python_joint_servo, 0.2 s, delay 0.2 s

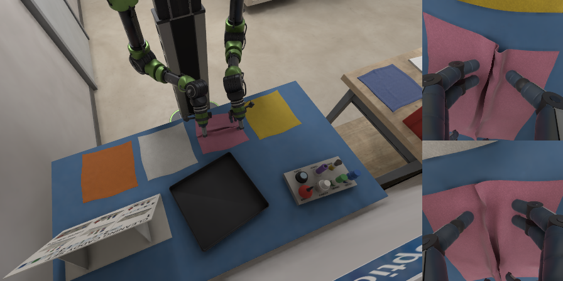R joints -30 -13 114 -26 -70 -138, 405 -83 858, -1 0 -100, -99 17 1, 50, tips 0 -34 145, 12 33 147, -12 33 147. L joints -26 -10 111 -18 -66 -151, 436 84 857, -1 0 -100, 100 2 -1, 34, tips 0 26 146, 12 -25 146, -12 -25 146. Torso joints 688. Base. Camera 921 -220 1738, -45 15 -88, 37 93 -3
right.servo_j([-0.529, -0.228, 1.984, -0.452, -1.225, -2.403])
right.gripper.move(0.050)
right.move_thumb(0.000, -0.034, 0.145)
right.move_index(0.012, 0.033, 0.147)
right.move_middle(-0.012, 0.033, 0.147)
left.servo_j([-0.448, -0.169, 1.929, -0.319, -1.145, -2.637])
left.gripper.move(0.034)
left.move_thumb(0.000, 0.026, 0.146)
left.move_index(0.012, -0.025, 0.146)
left.move_middle(-0.012, -0.025, 0.146)
torso.move(0.688)
base.move(0.000, 0.000, 0.000)

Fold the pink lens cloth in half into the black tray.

right.servo_j([-0.527, -0.227, 1.959, -0.454, -1.202, -2.394])
right.move_thumb(0.000, -0.034, 0.146)
left.servo_j([-0.448, -0.171, 1.911, -0.321, -1.126, -2.631])
left.move_thumb(0.000, 0.026, 0.145)
left.move_index(0.012, -0.025, 0.147)
left.move_middle(-0.012, -0.026, 0.146)
